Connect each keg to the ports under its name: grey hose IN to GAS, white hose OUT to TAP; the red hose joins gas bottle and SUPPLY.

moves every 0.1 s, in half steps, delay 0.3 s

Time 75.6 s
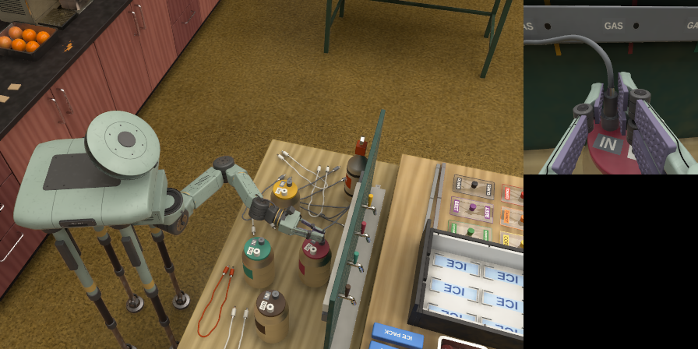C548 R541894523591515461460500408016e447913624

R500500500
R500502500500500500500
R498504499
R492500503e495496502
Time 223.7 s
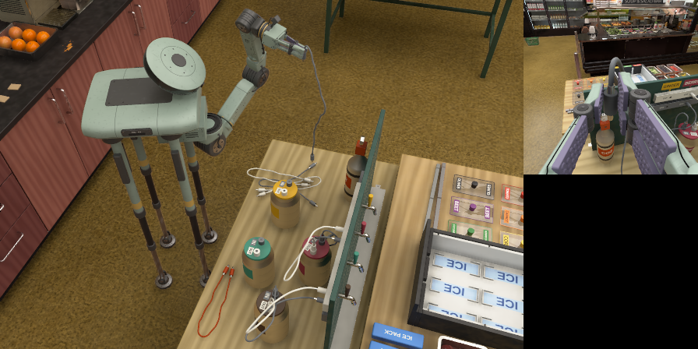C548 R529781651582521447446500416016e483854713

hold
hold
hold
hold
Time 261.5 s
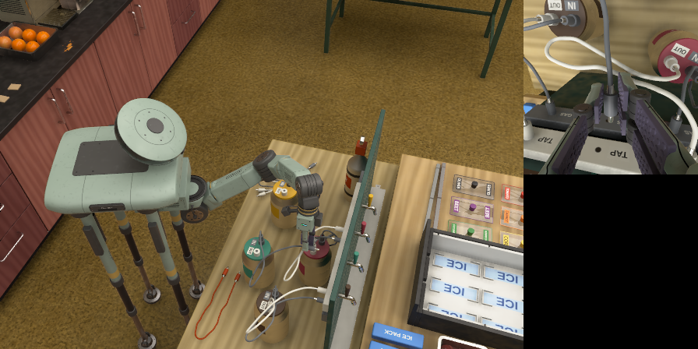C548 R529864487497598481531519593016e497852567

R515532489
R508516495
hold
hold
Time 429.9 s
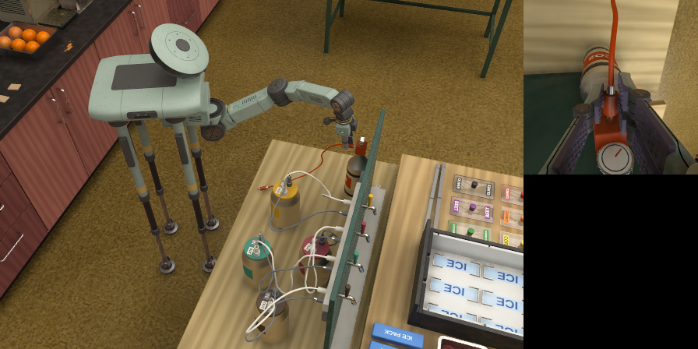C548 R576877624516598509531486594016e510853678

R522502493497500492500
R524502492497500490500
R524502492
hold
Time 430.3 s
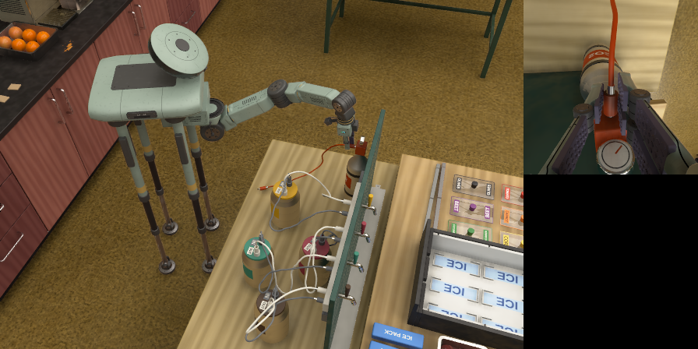C548 R578877623516598509531487594016e510854677

R524502492
hold
hold
R510502497498500495500
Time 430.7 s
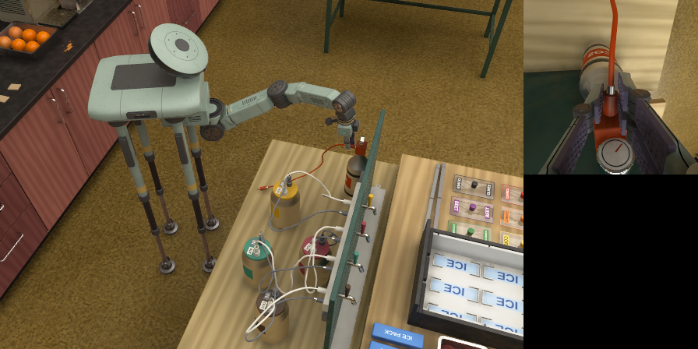C548 R578877623516598509531486594016e510854675

R497502501499500497500
R495502502
hold
hold
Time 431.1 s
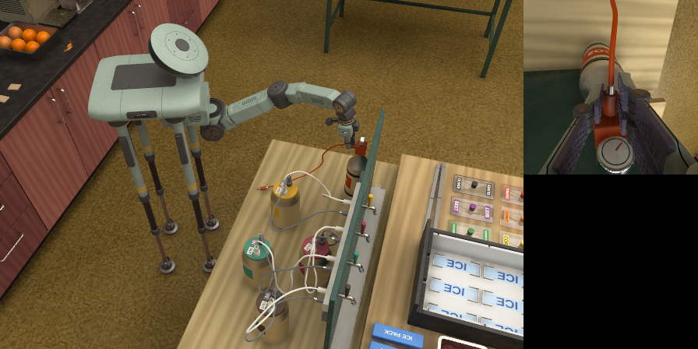C548 R578877623517598509531486594016e510853676

R500500500499500502518
R503500499500500500500
hold
R500498500
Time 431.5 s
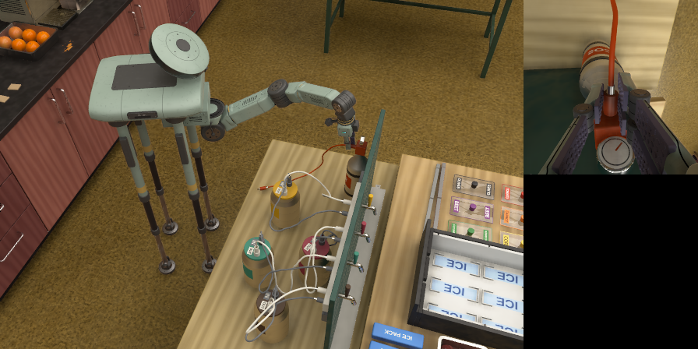C548 R578877623517598509530486594016e510853677

R498490499
R494482500
R492476499
R492472499
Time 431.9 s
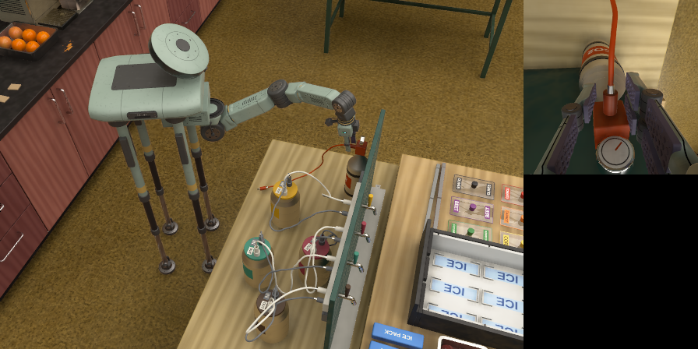C548 R579876623518598509530486594034e510853676

R493474497
R494482500
R497492501
hold
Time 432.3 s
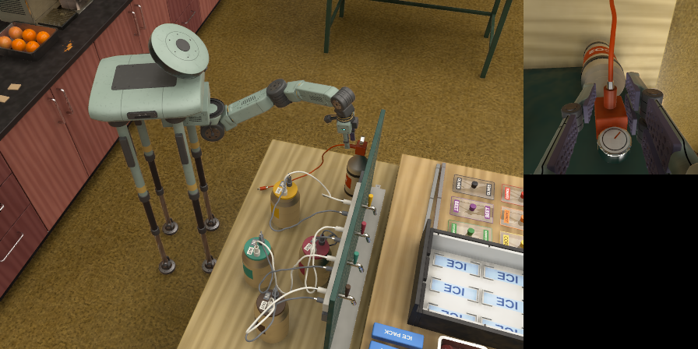C548 R577871623518598508530486594034e508850674

hold
R481496506491492501500
R457494511482482502500
R433492517476468501500
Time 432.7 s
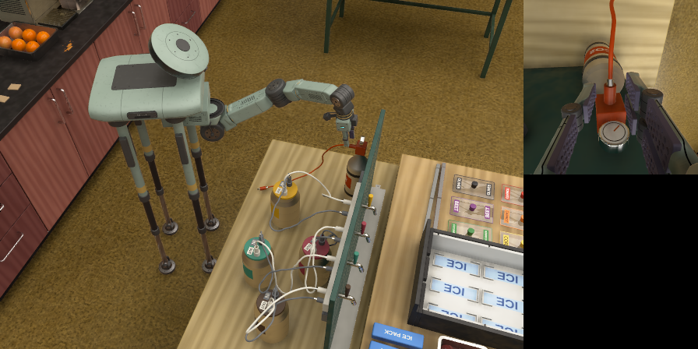C548 R576869623518598509530486594034e508850674

R416494517471458502500
R410498517471454504500
R408502516471450504516e482514598
R411506513474448501500e481516585
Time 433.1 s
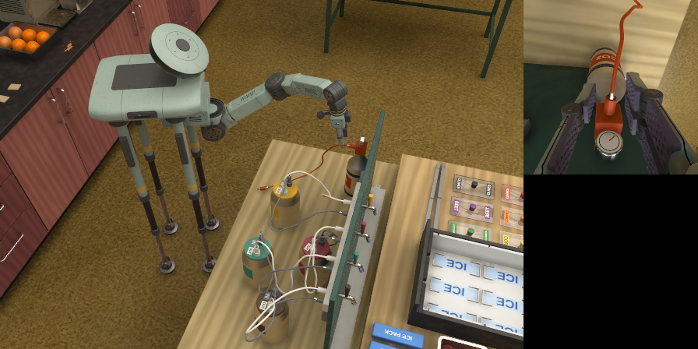C548 R566868625517599498513500599034e506849693

R417508509478450500500e475508570
R423510505482454502500e487516551
R436510505486460503500e493518536
R453510506489468502500e490508526
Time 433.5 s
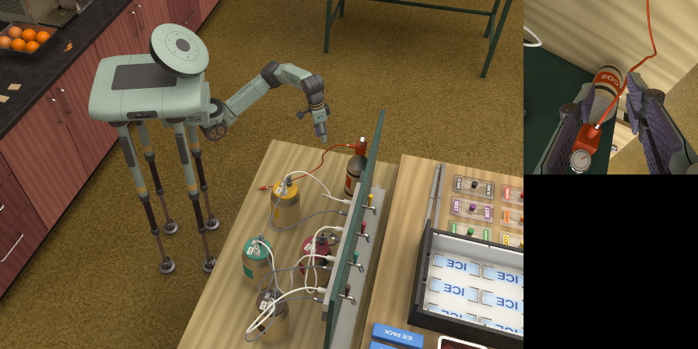C548 R547869628521597485477520595043e501851713

R467506502493478502500
R483502500497488501500
hold
R500502500
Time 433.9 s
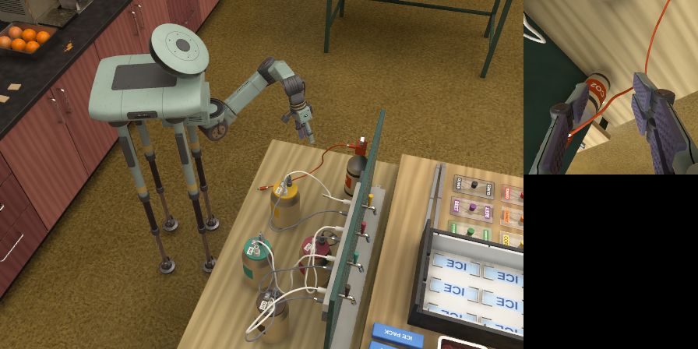C548 R534871629526595482452529583050e499853719

hold
hold
hold
B504502500
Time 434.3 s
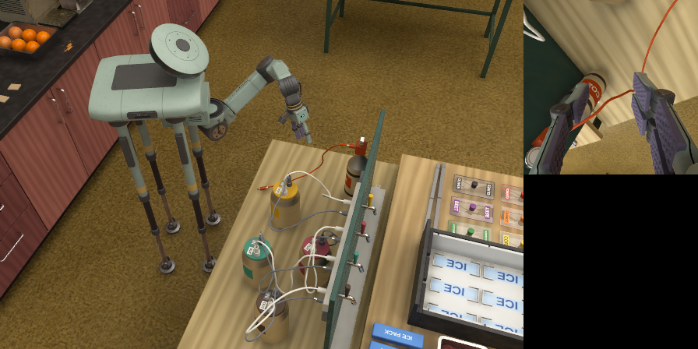C548 R533871629526595483449529581050e498852719

B515507500
B528515500
B540522500
B546526500
B544525500
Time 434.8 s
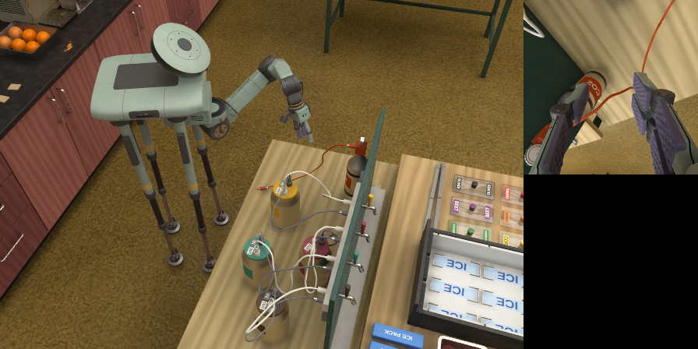C548 R538871632526595483449529581050e504852722

B537521500
B527514500
B512506500
hold
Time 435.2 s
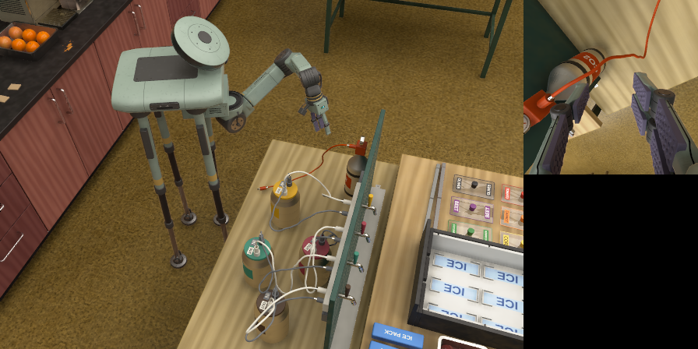C548 R557871644526595482449529581050e522852734

hold
hold
hold
hold
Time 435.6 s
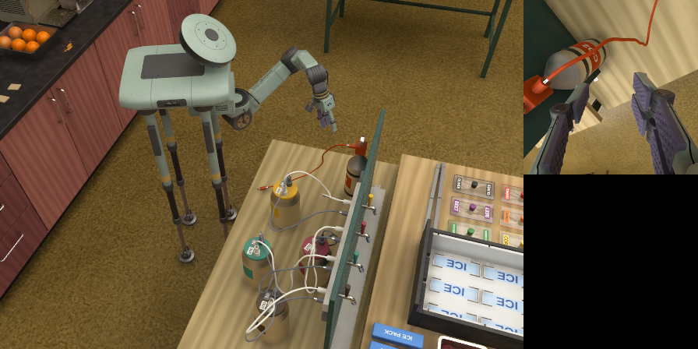C548 R559871645526595482449529581050e525852735

hold
R482504502496488499500
R463510501494474500500e495504513
R444514502492460499500e498508512
R434518500490452498500e489496513
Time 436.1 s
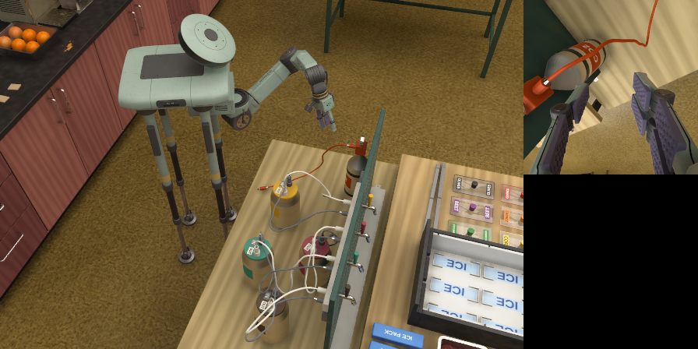C548 R559872645526595482448529580050e524852736

R427522500488446498500e492492505
R427522500489446500500e492486499
R432526498489446500500e491480490
R437526497492446499500e497480480
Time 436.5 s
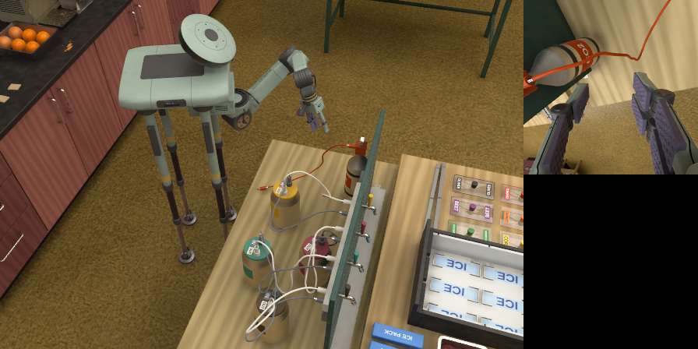C548 R547875645533593485427535559050e523852738

R435526497491444501500e508484467
R439526498491444501500e507482464
R439530496493444502500e508480458
R442530495493446502500e520492448
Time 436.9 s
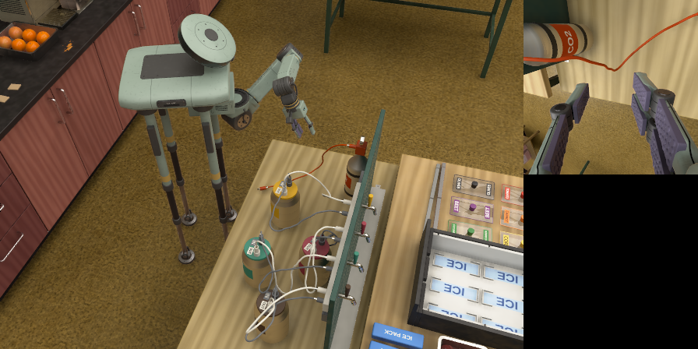C548 R532881645539592493411540522050e522848735

R444532496493444502500e520490448
R446534496492442503500e513486449
R448534495492444503500e513492449
R452534492492444503500e517500449
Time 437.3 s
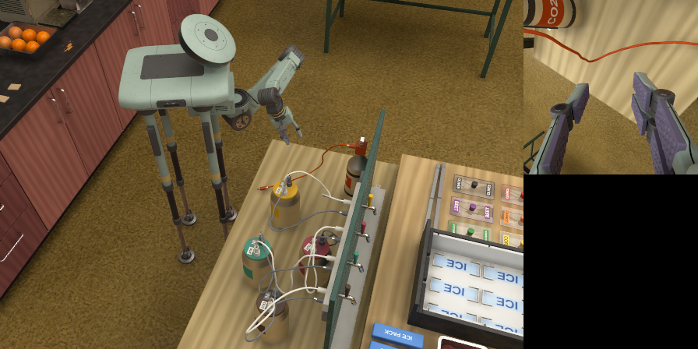C548 R519887644540592504410540481050e525844724

R452536492490444503500e517504449
R453538493490444505500e516506457
R456542492489442506500e516508463
R459544491489440506500e526524461
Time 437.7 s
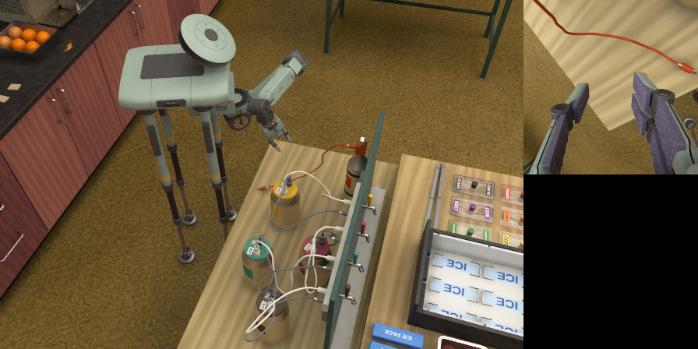C548 R507895643534593515426536443050e528843713

R461544489486442508500e537548460
R465546486486442510500e543562467
R469552486483442511500e532552484
R475558482482442513500e533560498
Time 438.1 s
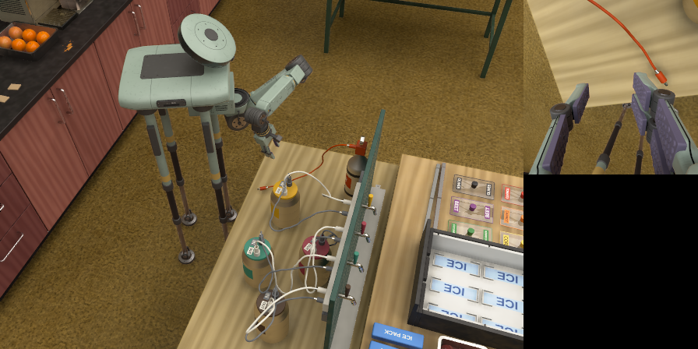C548 R498904641523595520456528415050e534848704

R484566479478448517500e531570518
R495578474476454523500e527574540
R505578476478470524500e520572548
R509576482482486519500e517574545
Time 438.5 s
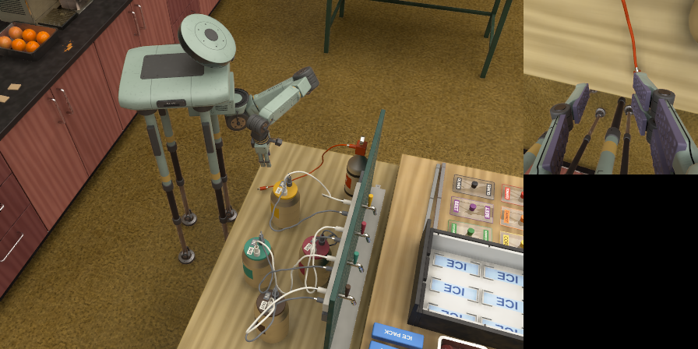C548 R492916637507599514495515401050e541862703

R506564490489494513500
R502544494
R501522498497500501500
hold
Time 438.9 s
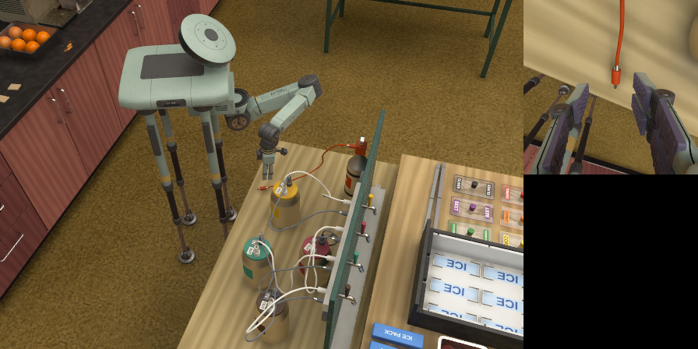C548 R493933633490600500513502401050e545876711

hold
hold
hold
hold
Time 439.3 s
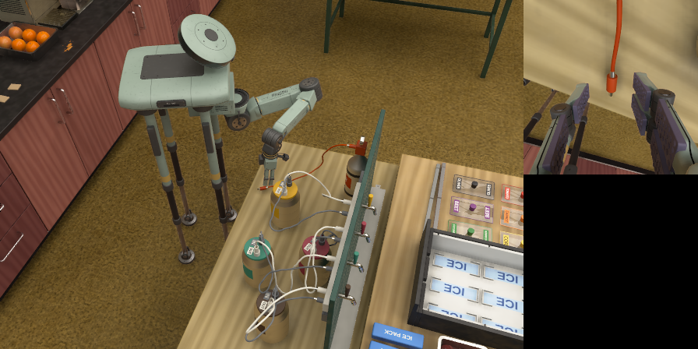C548 R493937633488599498514500401050e545878712

R498500499
hold
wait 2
R498518499500504496477
R495538496501508492500
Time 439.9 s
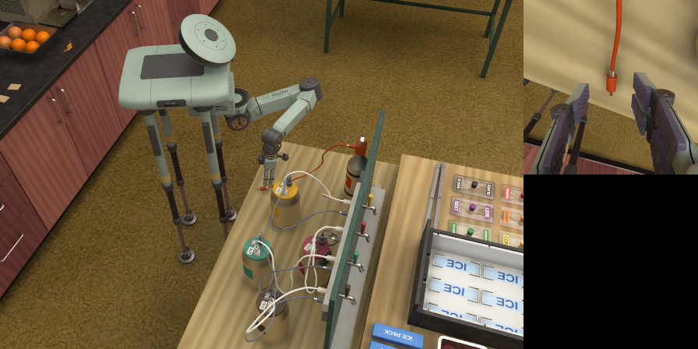C548 R492937633489599498513500401050e545878712

R493550495500506494500
R494552498500504496500
R496542500
R498528499
